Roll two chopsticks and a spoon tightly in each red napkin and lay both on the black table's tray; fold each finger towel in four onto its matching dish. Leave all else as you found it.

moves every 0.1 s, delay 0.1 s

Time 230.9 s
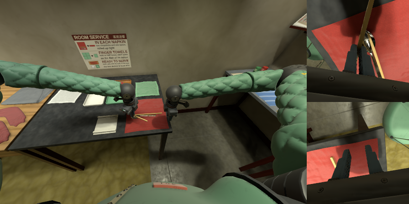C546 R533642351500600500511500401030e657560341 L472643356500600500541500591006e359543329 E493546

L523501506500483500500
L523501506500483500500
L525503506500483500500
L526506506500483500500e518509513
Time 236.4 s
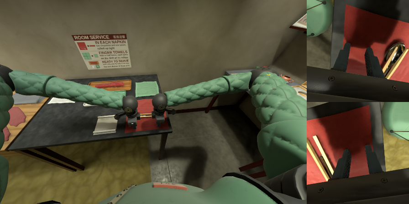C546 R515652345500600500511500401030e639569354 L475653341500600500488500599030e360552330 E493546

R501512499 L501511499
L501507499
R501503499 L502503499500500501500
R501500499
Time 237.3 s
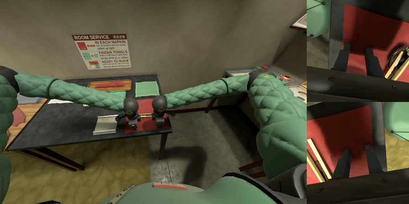C546 R515656345500600500511500401030e638571354 L475657340500600500488500599030e361555330 E493546

hold
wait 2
L501500499
R501501500 L501501499
R501502500 L501502499
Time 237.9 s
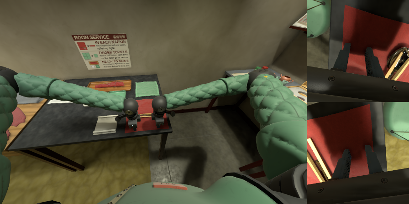C546 R515656345500600500511500401030e638571354 L475657340500600500488500599030e361555330 E493546

R501503499 L501502499
R501503499 L501502499
R501503499 L501503499
hold
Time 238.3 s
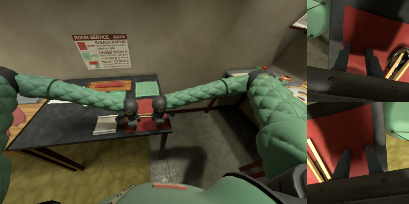C546 R515657345500600500511500401030e638572354 L475657340500600500488500599030e361555330 E493546

R501502499 L501502499
R501502500500500500495 L501502500500500500494
L500502501
R501502501500500500490 L500502501500500500490
R501502502500500500490 L501501502
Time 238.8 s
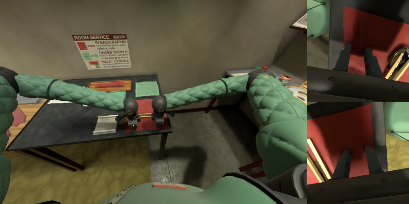C546 R515657345500600500511500401030e638572354 L475657341500600500489500599024e361555330 E493546

R501502503500500500490 L501502502501500500495
R501501502500500500496 L500502502
R501502501501500500490 L500502502500500500496
R501502501501500500495 L500501503
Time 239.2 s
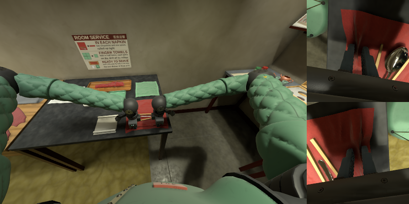C546 R515657346500600500511500401016e638572354 L475657341500600500489500599016e361555330 E493546

R501502502500500500497 L500501502500500501497
L501502502
R501502502 L501502502501500500497
R501501502500500500504 L500502502
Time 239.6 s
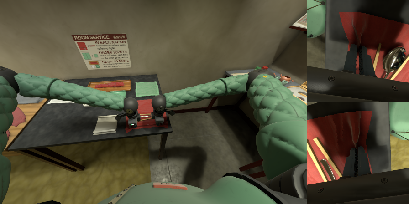C546 R514657347500600500511500401003e638572354 L475657342500600499489500599008e361555330 E493546

R500502502500500500495 L500501502
R500502502 L500502502
L501502502
hold
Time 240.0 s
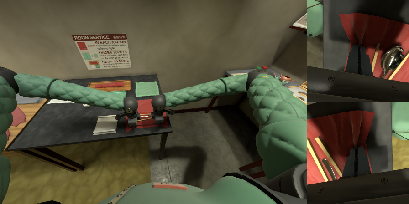C546 R514657348500600499511499401002e637572354 L475657343500600500489500599002e361555330 E493546

L501501500
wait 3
R501500500 L501500500
R502498501501500500500 L501498500
R502494502 L501494501
R501491502 L501491502
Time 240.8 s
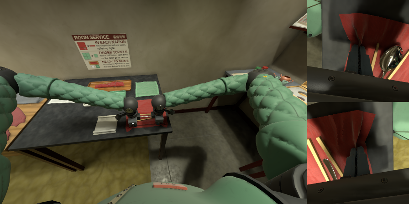C546 R514657348500600500511500401002e637571354 L475657344500600500489500599002e361555330 E493546

R501489503 L501489503
R501490505 L501490504
R500490507 L501490506
R500490508 L500491507
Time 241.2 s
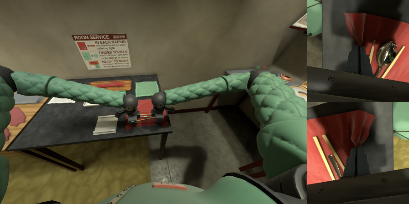C546 R514653350500600500511500401002e638569354 L475653345500600500489500599002e360553330 E493546

R500491509 L500492508
R500492510 L500493508500500501500
R500494510 L500495509
R500494511 L500496510
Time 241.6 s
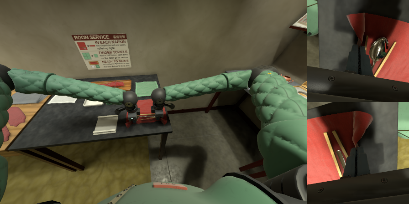C546 R514649354500600500511500401002e638567354 L474650348500600500489500599002e360551329 E493546

R500496511 L500497510
R500497512 L500497510
R500499512 L499498511
R499500512 L499499511
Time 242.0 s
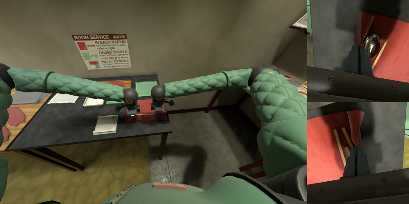C546 R514647359500600500511500401002e638566355 L474649353499600500489500599002e361550330 E493546

R499502512 L500501510
R500503512 L500502509e497499498
R500504512e490501506 L500503509
R500504511e490500506 L500503509
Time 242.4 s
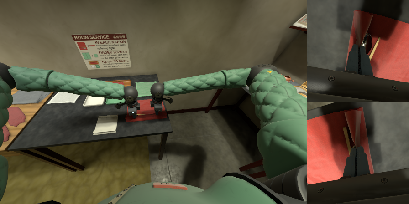C546 R513647364500600500511500401002e637566355 L473648357500600500489500599002e361549330 E493546

R499504511e491499506 L500503509
R500507510 L500504508
R500508511 L500504508
R500508510 L500505508
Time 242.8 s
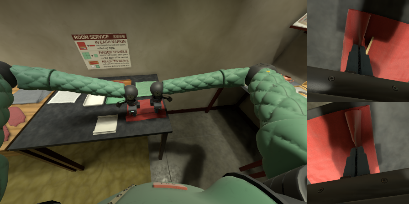C546 R512649369500600500511500401002e636565356 L473650361499600500489500599002e362549331 E493546

R500507508 L500505507
R500507507 L500505507
R501505505 L500503505
R501503503 L501502502
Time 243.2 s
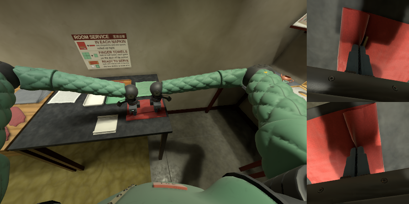C546 R512653373500600500511500401002e634567356 L473652365499600500489500599002e363550331 E493546

L501501500
hold
R501500499
hold
hold
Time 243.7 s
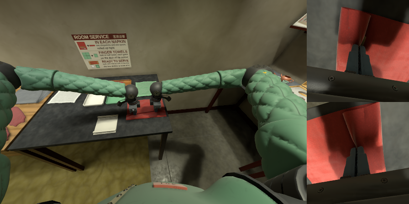C546 R512653374500600500511500401002e634567356 L472653365499600500489500599002e363551331 E493546

hold
hold
L502499500
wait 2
L501500499
hold
R501500500 L501500500
R501501501 L500501502
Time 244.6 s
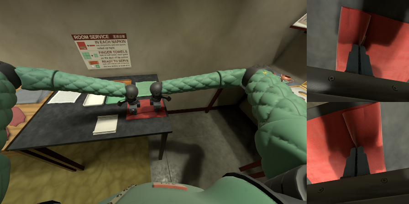C546 R512653374500600500511500401002e634567356 L473652366499600500489500599002e363551332 E493546

R501502502500500501500 L500502503
R500502503 L499502504500500499500
L500501503
R501501500 L500500501500500500500
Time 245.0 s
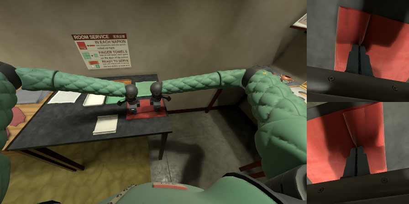C546 R511654375499600500511500401002e634568356 L472653367500600500489500599002e363551331 E493546

hold
hold
hold
R501499500500500500514 L501500499500500500514
hold
